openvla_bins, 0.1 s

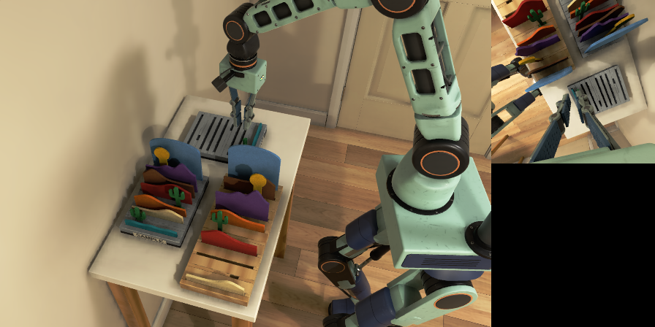R -8 -112 1190, -1 66 75, -91 -33 27, 15. Base. Camera 1823, 0 -65 -76

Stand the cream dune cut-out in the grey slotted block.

125 142 115 127 139 142 28 128 128 128
